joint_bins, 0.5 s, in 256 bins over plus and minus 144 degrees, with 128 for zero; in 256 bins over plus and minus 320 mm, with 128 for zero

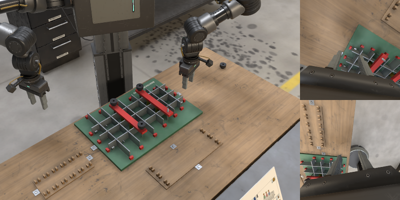R joints 112 57 -120 124 -74 4 -162, 420 -380 204, 0 0 -100, -70 -72 0, 50. L joints 100 40 -123 134 -65 -12 42, 372 269 132, 0 0 -100, 67 -75 0, 50. Torso joints 833. Base. Camera 1477 -223 1124, -71 20 -68, 27 96 1

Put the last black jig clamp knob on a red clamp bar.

128 128 128 128 128 128 128 116 133 150 124 126 125 129 105 117 128 128 128 128
